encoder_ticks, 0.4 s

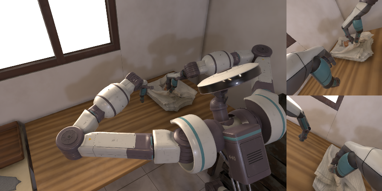R joints 145 44 -99 130 59 -71 87, 658 -17 167, 11 13 -99, 98 16 13, 0, tips 21 46 153, 30 65 155, 6 64 154. L joints 127 71 -76 132 75 -62 35, 637 192 181, 12 -7 -99, -85 51 -14, 51, tips 21 -22 153, 30 -93 154, 6 -93 155. Torso joints 282. Base. Camera -379 565 962, 76 -28 -58, -37 -93 -3
3697,2552,921,3533,2723,1243,3035,0,21,46,153,30,65,155,6,64,154,3487,2854,1180,3549,2905,1344,2447,51,21,-22,153,30,-93,154,6,-93,155,282,0,0,2048

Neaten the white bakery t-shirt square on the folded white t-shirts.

3688,2519,891,3577,2643,1202,3113,0,25,79,138,29,41,144,7,55,149,3495,2853,1176,3548,2909,1336,2450,51,21,-22,154,30,-94,155,6,-93,155,281,0,0,2048
